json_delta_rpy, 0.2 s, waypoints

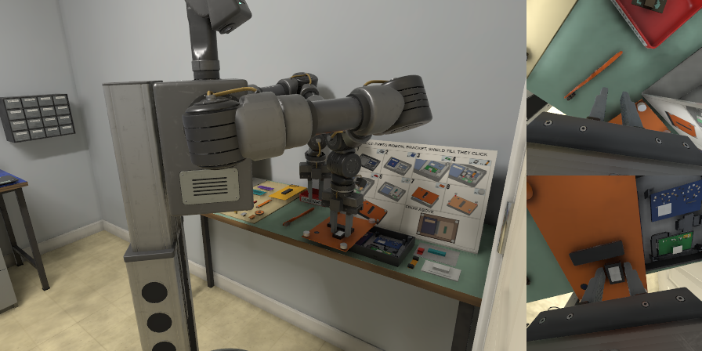R 406 30 847, 0 0 -100, 67 -74 0, 35. L 385 231 882, 0 0 -100, 98 -20 0, 24. Base. Camera 83 -805 1299, 11 95 -30, 99 -13 -4

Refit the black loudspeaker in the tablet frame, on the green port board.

{"right": {"position": {"x": 0.1, "y": 0.0, "z": -0.2}, "grip": 0.00}, "left": {"position": {"x": 0.2, "y": -0.3, "z": 0.0}}}
